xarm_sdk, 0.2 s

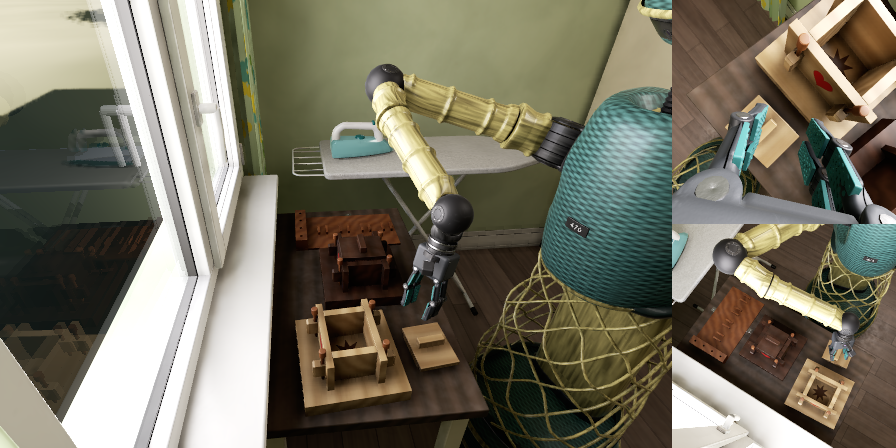R 609 -14 903, 25 10 -96, 37 -93 0, 50. Camera 1026 526 1557, -29 -78 -55, -94 35 1
arm.set_servo_cartesian([608.7, -14.5, 903.2, -180.0, -15.6, 21.7])
arm.set_gripper_position(377)

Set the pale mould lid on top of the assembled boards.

arm.set_servo_cartesian([592.3, -8.5, 889.0, -179.9, -20.1, 9.7])
